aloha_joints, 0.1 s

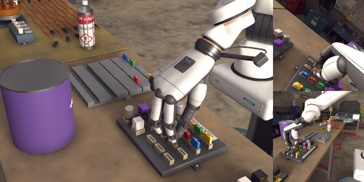R joints -29 8 116 -50 29 53, 605 245 43, 7 1 -100, 100 4 7, 1, tips 22 56 176, 34 78 178, 9 78 177, -15 61 79, -31 59 72. Torso joints 372. Base. Camera 1001 733 532, -43 -74 -52, -87 50 2
[-0.499, 0.132, 2.017, -0.871, 0.506, 0.927, 0.01, 0.022, 0.056, 0.176, 0.034, 0.078, 0.178, 0.009, 0.078, 0.177, -0.015, 0.061, 0.079, -0.031, 0.059, 0.072, 0.372, 0.000, 0.000, 0.000]

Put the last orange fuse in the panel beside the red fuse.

[-0.499, 0.135, 2.019, -0.874, 0.504, 0.931, 0.00, 0.026, 0.083, 0.165, 0.030, 0.061, 0.171, 0.008, 0.067, 0.172, -0.015, 0.062, 0.079, -0.030, 0.059, 0.073, 0.372, 0.000, 0.000, 0.000]
